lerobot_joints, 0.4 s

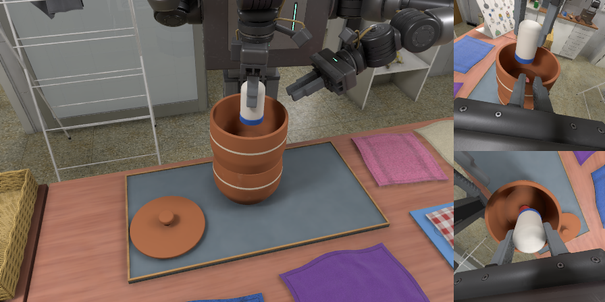R joints 141 8 -121 102 -57 44 -76, 477 -85 1184, 1 -1 -100, 98 -19 1, 48. L joints 100 45 -95 136 -20 -13 -78, 434 15 1154, 24 -90 -37, -97 -26 0, 14. Torso joints 745. Base. Camera 1072 -184 1572, -74 6 -67, 8 100 0
{"right_j1.pos": 141.1, "right_j2.pos": 7.9, "right_j3.pos": -121.2, "right_j4.pos": 102.0, "right_j5.pos": -57.4, "right_j6.pos": 44.4, "right_j7.pos": -76.0, "right_grip.pos": 44, "left_j1.pos": 99.6, "left_j2.pos": 44.8, "left_j3.pos": -95.2, "left_j4.pos": 136.4, "left_j5.pos": -20.4, "left_j6.pos": -12.9, "left_j7.pos": -78.0, "left_grip.pos": 13, "t1.pos": 745.1, "forward.pos": 0.0, "left.pos": 0.0, "turn_left.pos": 0.0}

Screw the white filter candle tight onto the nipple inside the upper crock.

{"right_j1.pos": 135.2, "right_j2.pos": 9.7, "right_j3.pos": -121.4, "right_j4.pos": 111.2, "right_j5.pos": -53.1, "right_j6.pos": 33.3, "right_j7.pos": -81.0, "right_grip.pos": 38, "left_j1.pos": 99.7, "left_j2.pos": 44.8, "left_j3.pos": -95.2, "left_j4.pos": 136.7, "left_j5.pos": -20.4, "left_j6.pos": -13.2, "left_j7.pos": -78.0, "left_grip.pos": 13, "t1.pos": 745.3, "forward.pos": 0.0, "left.pos": 0.0, "turn_left.pos": 0.0}
